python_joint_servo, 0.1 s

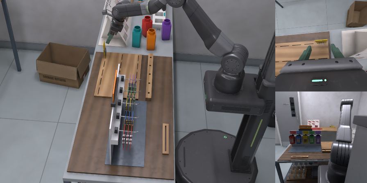R joints 20 58 54 11 47 -26, 740 -279 156, 39 0 -92, 1 -100 0, 68. Torso joints 502. Base. Camera 491 1485 1375, 3 -73 -68, -100 -7 4
arm.servo_j([0.343, 1.011, 0.935, 0.185, 0.823, -0.455])
arm.gripper.move(0.068)
torso.move(0.502)
base.move(0.000, 0.000, 0.000)

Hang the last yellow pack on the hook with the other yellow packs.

arm.servo_j([0.341, 1.033, 0.923, 0.186, 0.814, -0.455])
